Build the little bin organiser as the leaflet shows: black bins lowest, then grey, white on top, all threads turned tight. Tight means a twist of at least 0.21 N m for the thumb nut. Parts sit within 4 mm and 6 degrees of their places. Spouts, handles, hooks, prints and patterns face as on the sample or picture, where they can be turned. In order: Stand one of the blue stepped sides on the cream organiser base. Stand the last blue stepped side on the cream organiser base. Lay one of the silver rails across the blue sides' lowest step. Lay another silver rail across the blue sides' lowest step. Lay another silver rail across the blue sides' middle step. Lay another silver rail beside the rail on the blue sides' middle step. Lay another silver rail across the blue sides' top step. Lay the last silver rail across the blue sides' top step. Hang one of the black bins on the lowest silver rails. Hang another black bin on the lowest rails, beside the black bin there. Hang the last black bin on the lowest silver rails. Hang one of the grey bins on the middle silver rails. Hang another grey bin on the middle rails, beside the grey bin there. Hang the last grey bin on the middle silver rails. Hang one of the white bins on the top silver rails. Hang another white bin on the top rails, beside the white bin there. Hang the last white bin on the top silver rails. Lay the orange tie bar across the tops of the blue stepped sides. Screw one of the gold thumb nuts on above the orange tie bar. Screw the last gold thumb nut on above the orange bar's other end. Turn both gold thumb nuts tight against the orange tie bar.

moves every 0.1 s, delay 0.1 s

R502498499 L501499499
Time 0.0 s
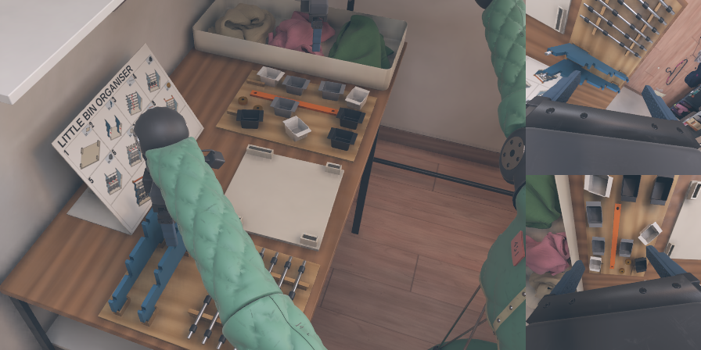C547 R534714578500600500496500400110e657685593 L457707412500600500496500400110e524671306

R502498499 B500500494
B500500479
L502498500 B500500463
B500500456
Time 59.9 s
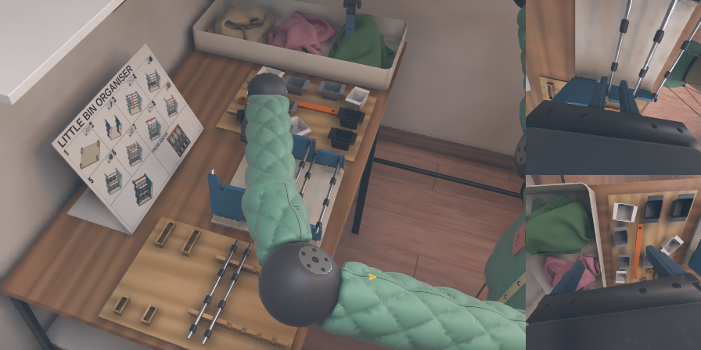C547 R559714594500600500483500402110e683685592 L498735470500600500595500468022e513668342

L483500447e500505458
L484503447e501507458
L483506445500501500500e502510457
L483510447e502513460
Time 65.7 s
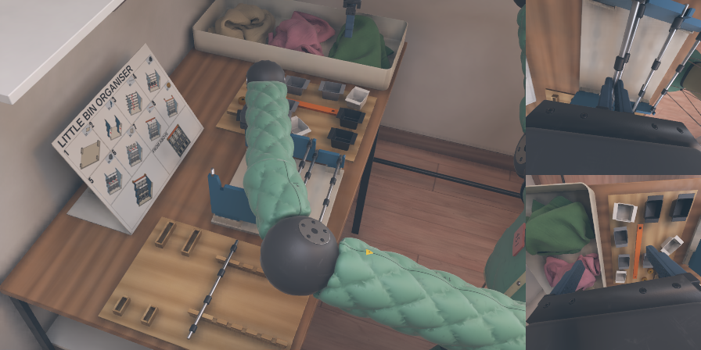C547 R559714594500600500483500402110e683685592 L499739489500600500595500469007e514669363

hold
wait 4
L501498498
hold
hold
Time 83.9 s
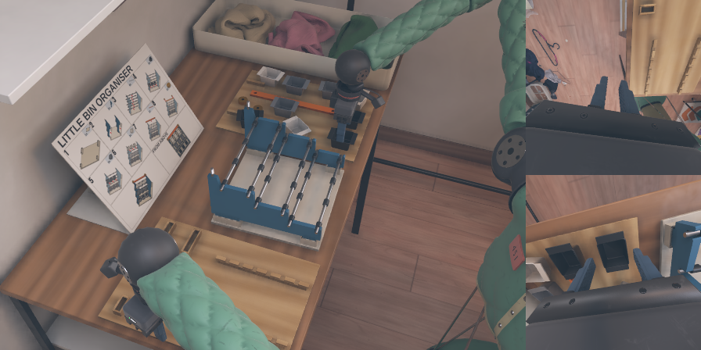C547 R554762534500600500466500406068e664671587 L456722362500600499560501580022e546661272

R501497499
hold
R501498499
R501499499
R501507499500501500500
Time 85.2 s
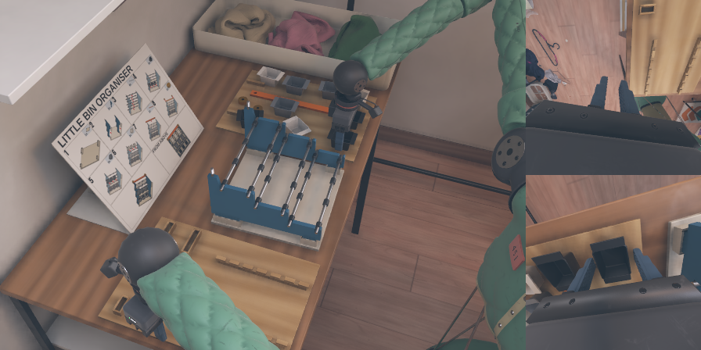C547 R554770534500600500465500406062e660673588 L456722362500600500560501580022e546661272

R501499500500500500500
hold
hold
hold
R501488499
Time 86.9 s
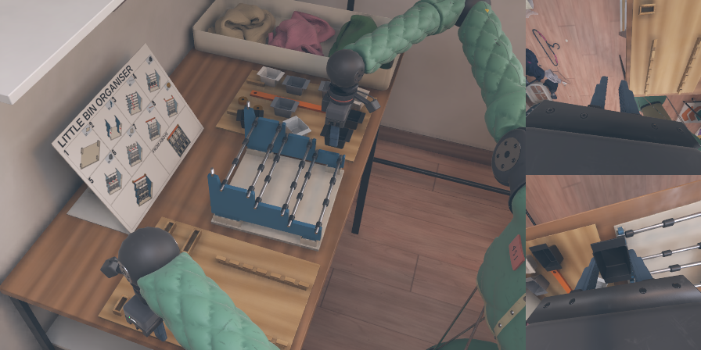C547 R545747512500600500465500406051e637709595 L456722362500600500560501580022e546661272

R497496489e463570496
R497493485500499500500e459562492
R494493478e451559488
R492494474e447553484
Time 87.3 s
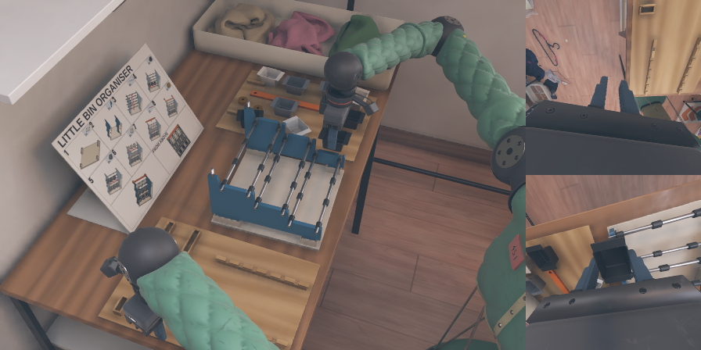C547 R543745507500600499466500406051e623732593 L456722363500600499560501580022e546661272

R490493472e445541481
R490493471501499500500e450522483
R489493467e453507485
R488495465e455501484
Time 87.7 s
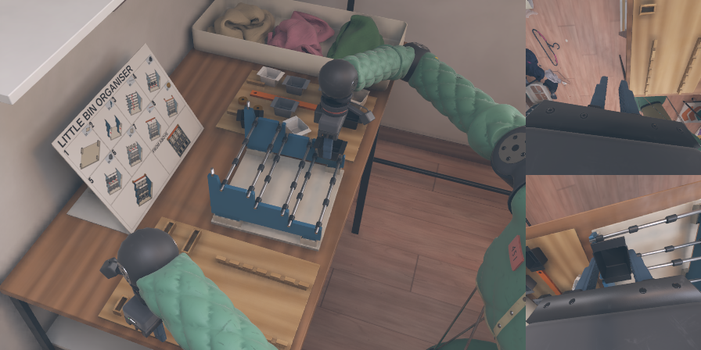C547 R539743495500600501467501406051e604741586 L456722362500600500560501580022e546661272

R486497462499499500500e453501482
R498501502500500499500 B500500500
hold
R501499499
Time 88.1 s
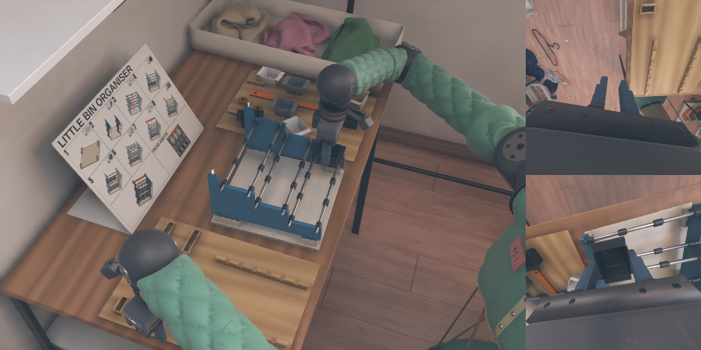C547 R538743493501600501467501406051e603741586 L456722363500600500560501580022e545661273

hold
hold
Re497500499
Re498495500
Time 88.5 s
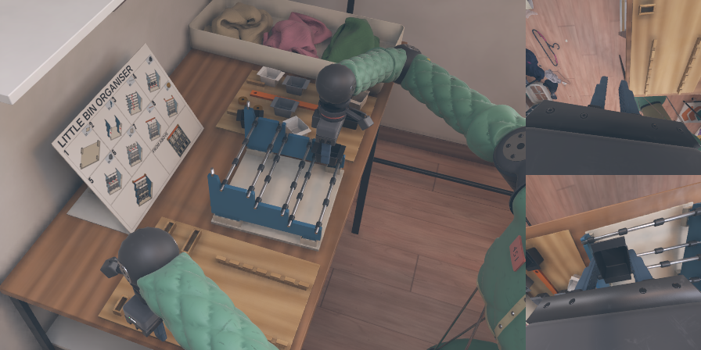C547 R538743493501600501467501406051e603741586 L456722363500600500560501580022e546661273

R501498500e500491501
Re500493501
hold
hold
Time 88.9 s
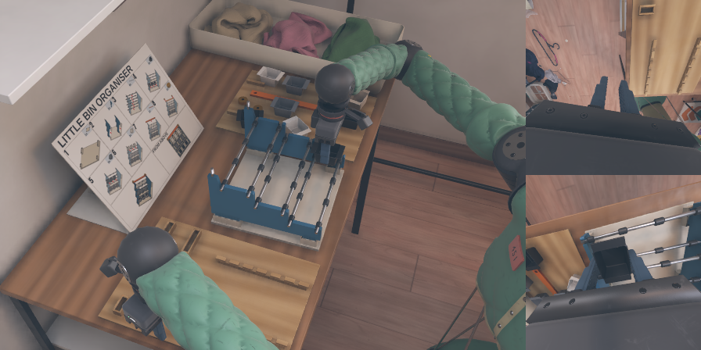C547 R538743493501600501467501406051e604737587 L456722363500600499560501580022e546661272

hold
hold
hold
hold
hold
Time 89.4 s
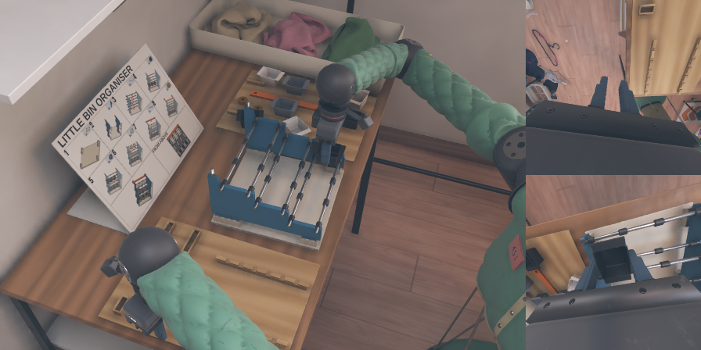C547 R538743493501600501467501406051e604737587 L456722363500600499560501580022e546661272

hold
Re499493500
Re502488503
Re503485503
Re502487502
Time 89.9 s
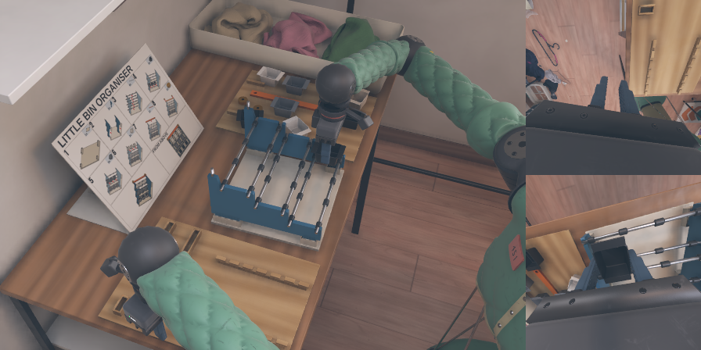C547 R538743493501600501467501406051e606732588 L456722363500600500560501580022e546661272

Re502487502
Re502489502
Re501488501
Re502489502
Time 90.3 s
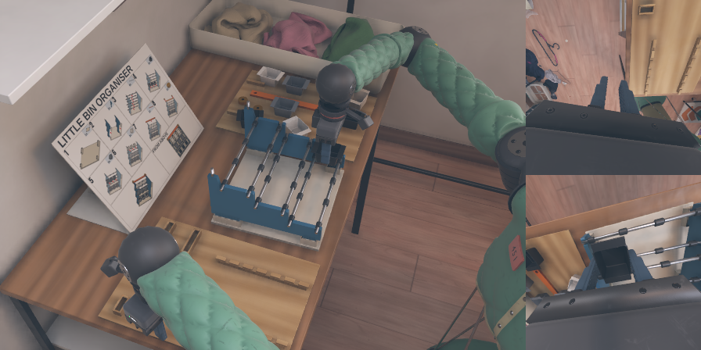C547 R538743493501600501467501406051e608726590 L456722363500600499560501580022e546661272

Re501489501
hold
Re499491500
hold
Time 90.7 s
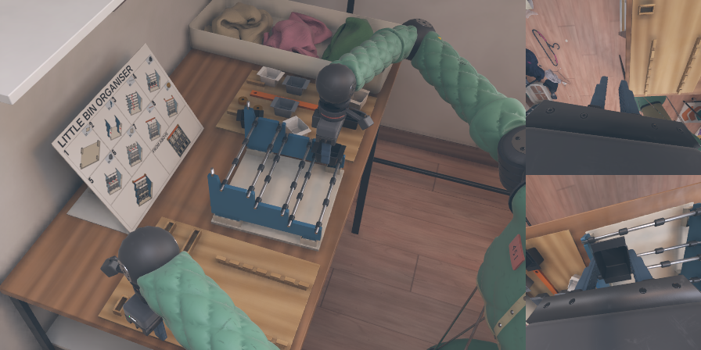C547 R538743493501600501467501406051e609721590 L456722363500600499560501580022e546661272

Re500490501
hold
Re499491500 Le496504505
hold
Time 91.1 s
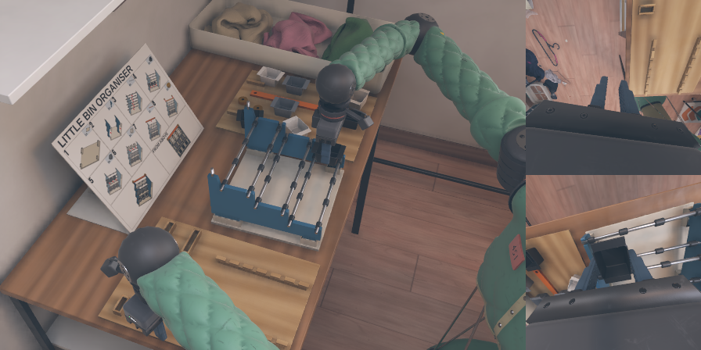C547 R538743493501600501467501406051e611717591 L456722363500600500560501580022e546661272

Re499491500 Le495505505
hold
Re499492499
hold
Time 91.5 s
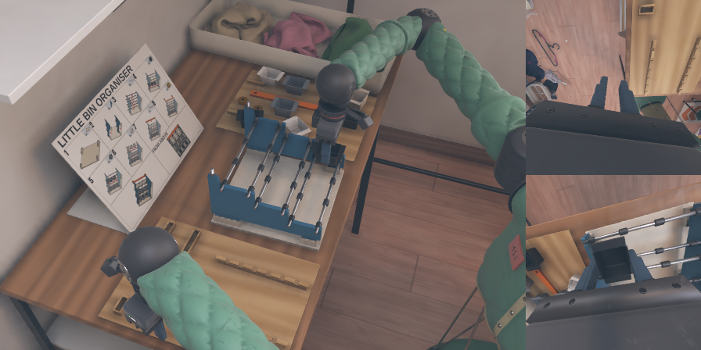C547 R538743493501600501467501406051e612714591 L456722363500600500560501580022e546661272

hold
hold
hold
R498495492
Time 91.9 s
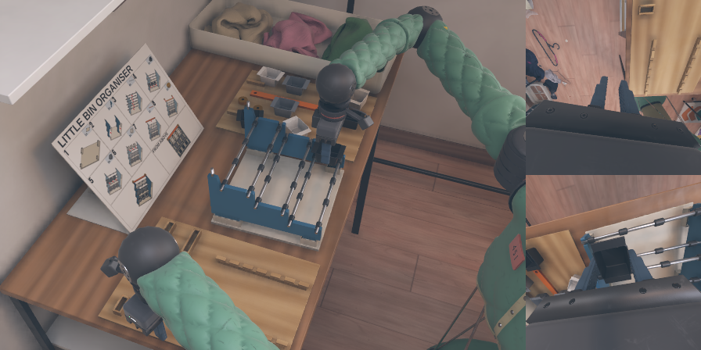C547 R538743493501600501467501406051e612713591 L456722363500600499560501580022e546661272

R495492483e475496492
R490493470500499500500e461496488
R486497460e450496482
R483503454
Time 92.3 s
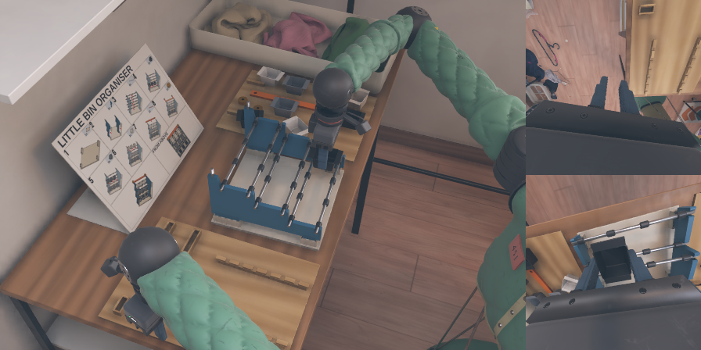C547 R534741482501600501467501405051e598711587 L456722363500600500560501580022e546661272

R483506452499499501500
R485508455
R488510463
R492512474
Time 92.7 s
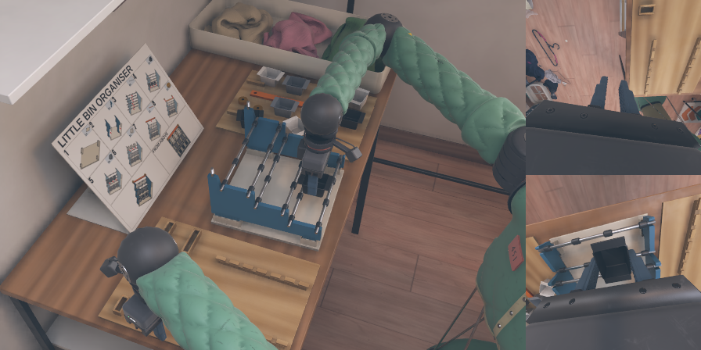C547 R528745465500600500468500405051e579712577 L456722363500600499560501580022e546661272

R495513484
R498512493
R500510497e496503497
R501506499
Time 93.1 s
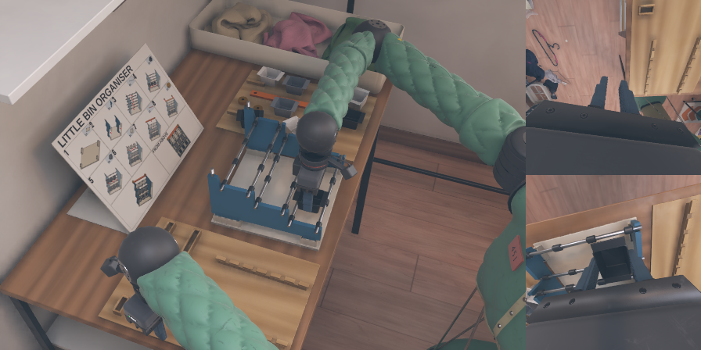C547 R526751460500600500468500405051e575714575 L456722363500600499560501580022e546661272

hold
hold
hold
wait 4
R501505499500499500500
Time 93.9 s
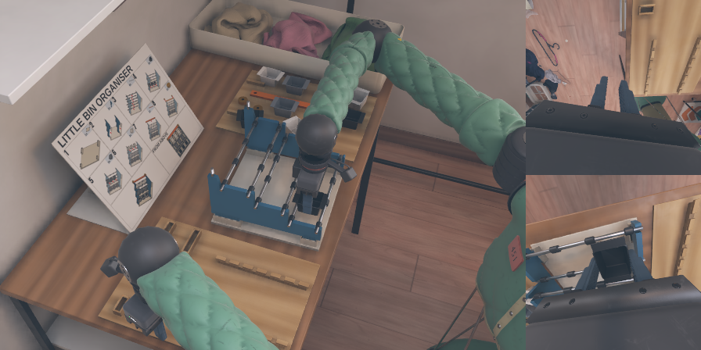C547 R526751460500600500468500405051e575713575 L456722363500600499560501580022e546661272

R500513499
R500518499
R501517499
R501514499
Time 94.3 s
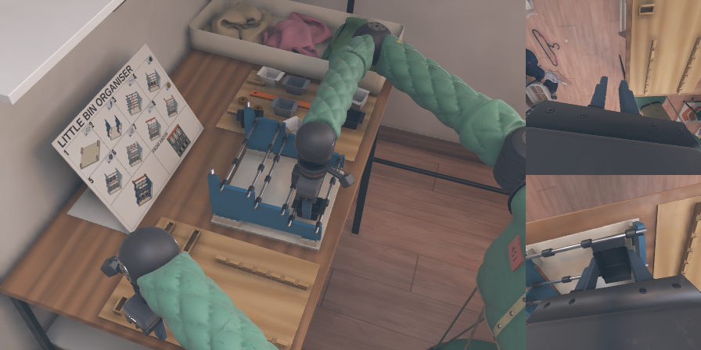C547 R526758460500600500469500405051e575716575 L456722363500600499560501580022e546661272

R502510499500500500511
R501504499
hold
R501499499
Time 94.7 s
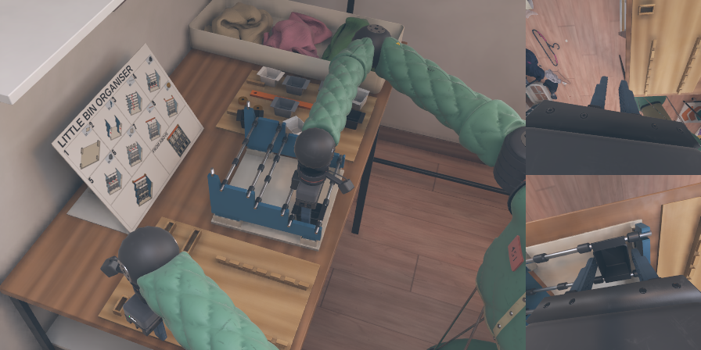C547 R526761460500600500469500405062e575718575 L456722363500600500560501580022e546661272

hold
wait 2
R501488499
R500478501
R496468510501499500500
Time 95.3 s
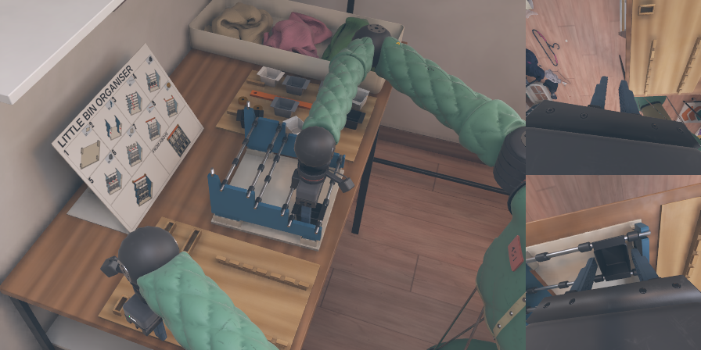C547 R526757461500600500469500405062e575716575 L456722363500600499560501580022e546661272

R492464522501498500500
R488464534500497500500e520490512
R485468542500497500500e524490513
R484472545500497500500
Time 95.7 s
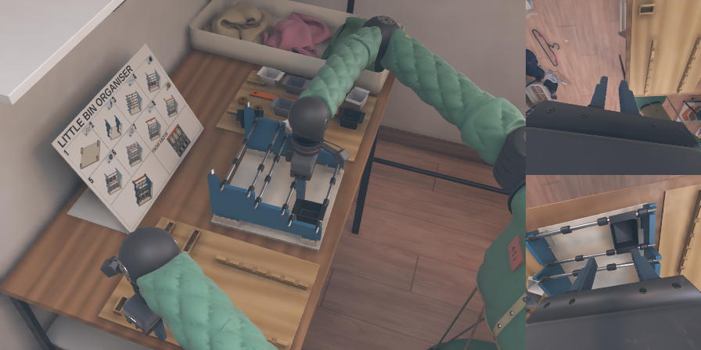C547 R521744474500600500473500404062e584711580 L456722363500600499560501580022e546660272

R483475545500496500506
R482476546500496500500
R482479548501496500500
R482481548501496501500
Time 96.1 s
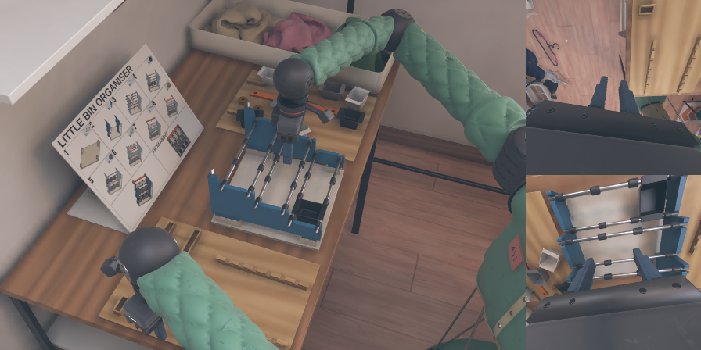C547 R513735493501600499478500402068e593711584 L456722363500600500560501580022e546661272

R482483550501496501500
R482485550501496500500e512499505
R481488551501496500500e510498504
R480491551501496501500e508499503
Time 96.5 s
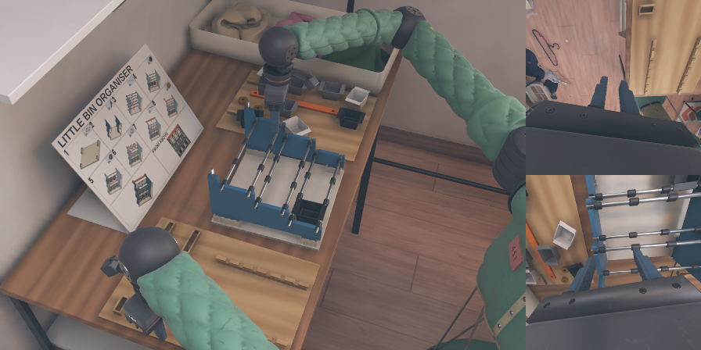C547 R504729515501600500484500401068e601710587 L456722363500600499560501580022e546661272

R481496550501496501500
R481501552500496500500
R482506549500496500500
R482514548501496501500
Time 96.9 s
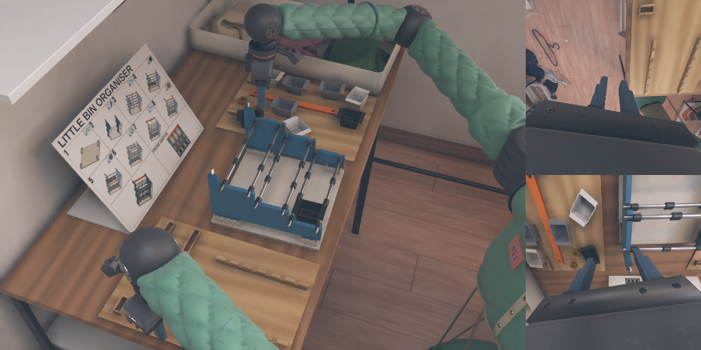C547 R496730536501600499490499401068e605711589 L456722363500600499560501580022e546661272

R483522546501496501500
R486532538501497500500
R488540531501498500500
R492543519501498501500e500507500
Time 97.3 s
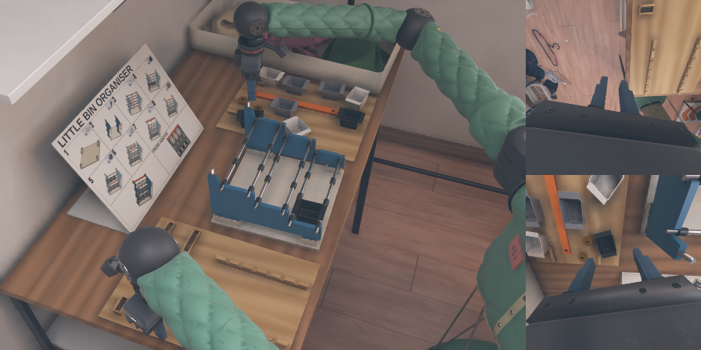C547 R489743553501600500494500400068e607715590 L456722363500600499560501580022e546661272

R496541511
R499533505
R501526501
R501518499
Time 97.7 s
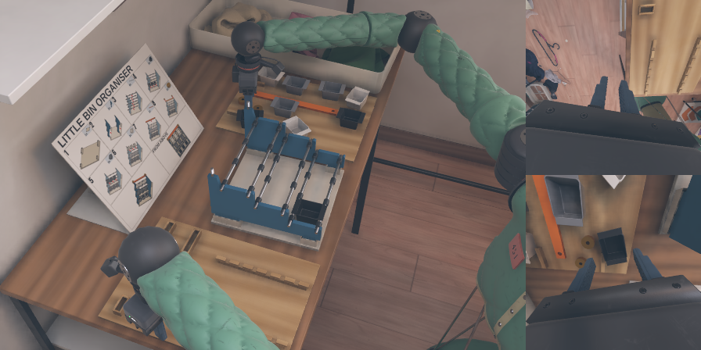C547 R488758557500600500496500400068e609717590 L456722363500600499560501580022e546660272

R501512499
R501506499
hold
hold
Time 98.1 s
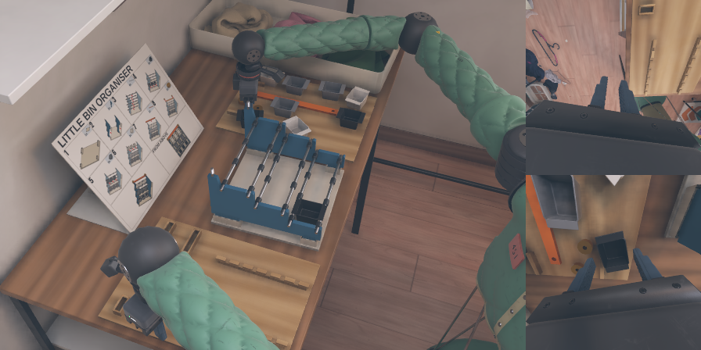C547 R488762557500600500496500400068e610718591 L456722363500600499560501580022e546660272

hold
hold
R497506499
R493515500499500500500
R494518500
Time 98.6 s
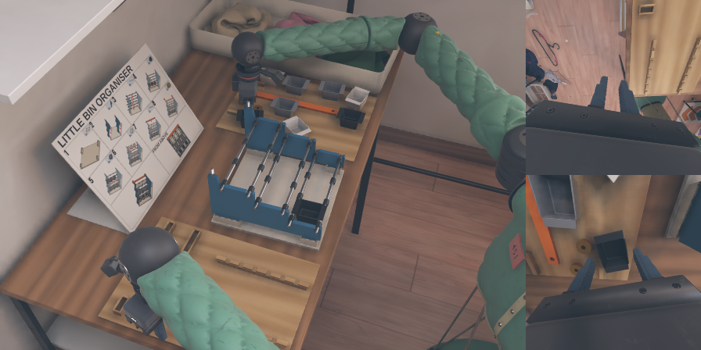C547 R486765557500600500496500400068e609718590 L456722363500600500560501580022e546660272

R498514500
R501507499
R502501499
hold
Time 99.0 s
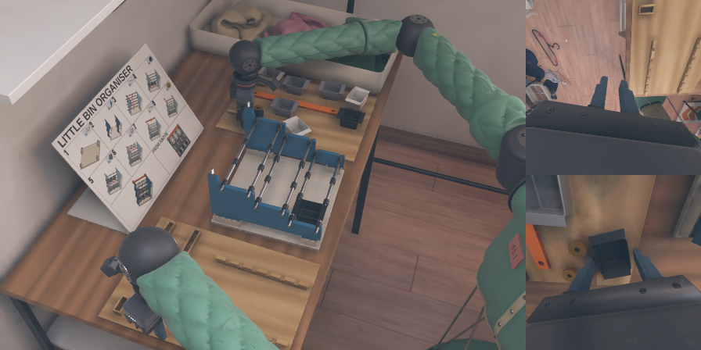C547 R486770557500600499496499400068e608719590 L456722363500600499560501580022e546660272

R501498499500500500480
hold
hold
hold
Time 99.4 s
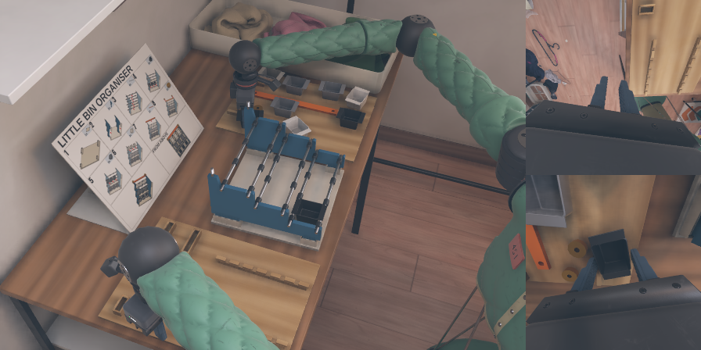C547 R486770557500600499496499400051e608719590 L456722363500600499560501580022e546660272

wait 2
R501498499500500500496
R501496499
R501487499
R501476499
R502461497e492492498 Le495504506
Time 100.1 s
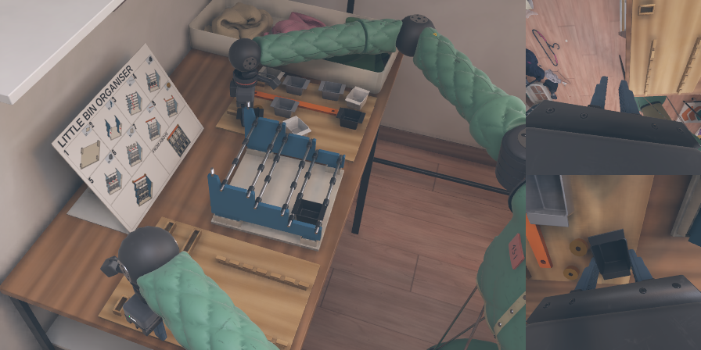C547 R486765557500600499496499400051e608719590 L456722363500600499560501580022e546660272

R504451493501501500500
R508444487501502500500
R511447480500502500500
R515451473500502500500
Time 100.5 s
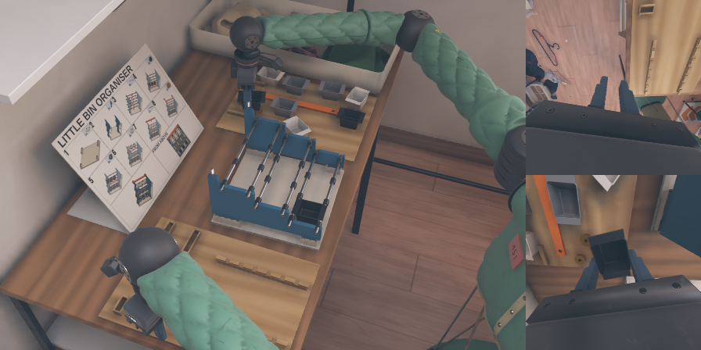C547 R488745552500600500493500400051e607715590 L456722363500600500560501580022e546660272

R519455467500503500500
R522462461500504500500
R524469456499504500500e492493497
R526478453499504499500e492493497
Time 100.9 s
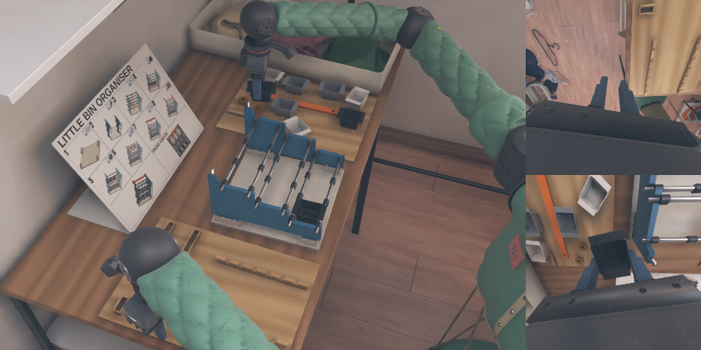C547 R497729537499600500488500401051e606712589 L456722363500600500560501580022e546660272

R528482450499504499500
R528489450499505499500
R529494449499505500500
R529500449500505500500
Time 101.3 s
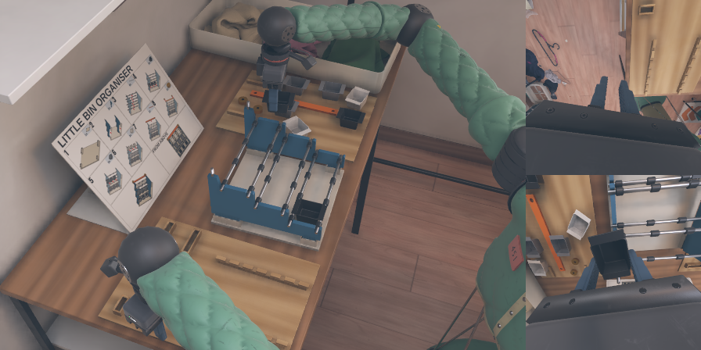C547 R508725517500600500482500402051e604710589 L456722363500600500560501580022e546661272

R528504449500505500500
R527510450499504499500e486497495
R527515451499504499500e484499494
R527520453499505500500e485503495
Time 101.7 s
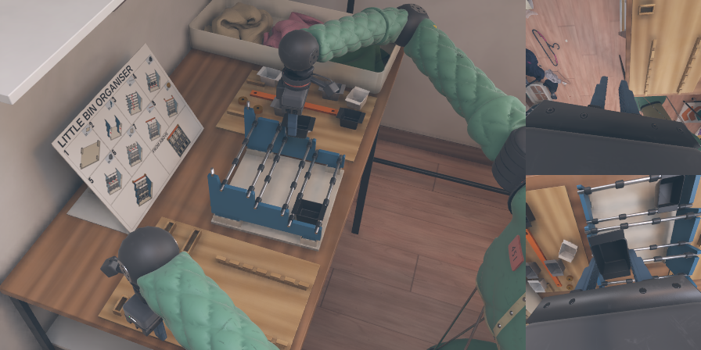C547 R520729497500600500475500403051e600709587 L456722363500600500560501580022e546661272

R526527454499504500500e483506494
R522531461499503500500
R516533471500503500500
R510531482
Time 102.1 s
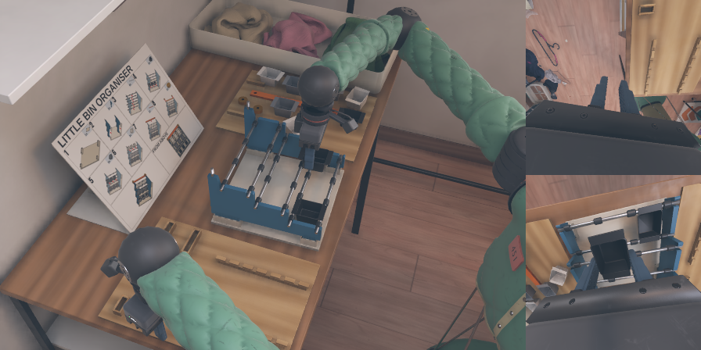C547 R529741481500600500470500405051e595711585 L456722363500600500560501580022e546661272

R505525491
R503519497
R502514499
R501506499
